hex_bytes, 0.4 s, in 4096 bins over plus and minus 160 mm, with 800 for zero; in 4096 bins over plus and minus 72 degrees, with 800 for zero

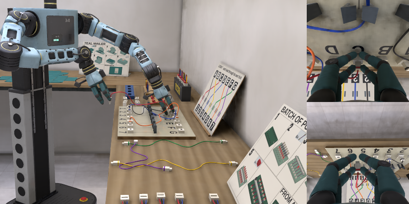R -204 373 1562, 46 89 3, -8 0 100, 4, tips 18 -10 132, 19 10 131, -19 13 132, -19 -13 132. L 94 465 1744, 44 90 4, -8 0 100, 3, tips 19 10 131, 19 -10 131, -19 -12 131, -19 13 132. Base. Camera 509, 1 24 97, 100 -3 0

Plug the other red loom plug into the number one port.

7FA7FE807800800800F458008008008008008008008008008008008007CF7F7794800800800F7B800800800800800800800800800800800800800800800
